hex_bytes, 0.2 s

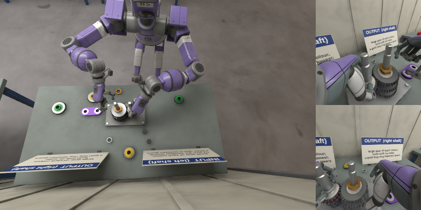R -223 806 301, 43 87 -23, -46 0 -89, 35, tips 15 12 111, 15 82 112, 6 43 74, -10 40 66. L -110 829 283, -48 87 10, 21 0 98, 18, tips 18 -23 107, 17 -68 108, 7 -45 63, -10 -43 56. Base. Camera 944, 6 93 35, 100 -6 0

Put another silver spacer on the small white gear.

800800800800800800A1E80080080080080080080080080080080080079D7FD71D800800800C2B7FD83C8027FD7CA7FB80080080D800800800800800800
